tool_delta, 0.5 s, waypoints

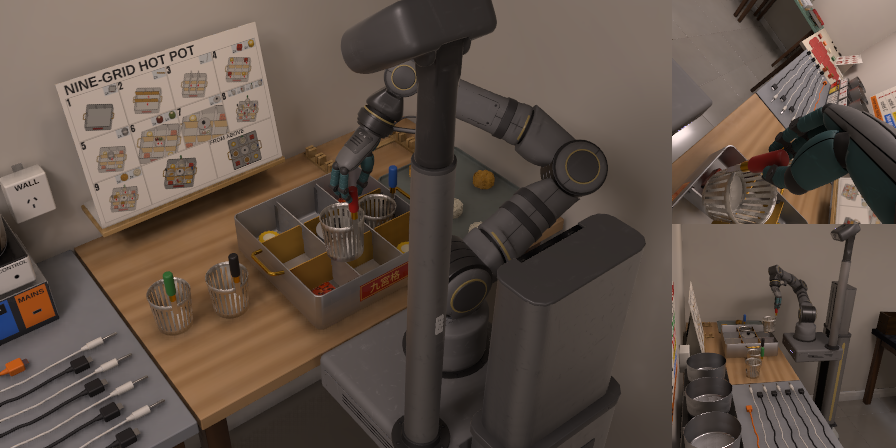R -2 833 1129, -6 100 7, -81 -1 -59, 10, tips 13 26 104, 20 50 105, 5 47 105. Base. Camera 1109, -2 62 78, 100 3 0

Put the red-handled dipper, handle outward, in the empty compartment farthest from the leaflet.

R499436521501499500490t501511497i499494498m500495498 B500500500
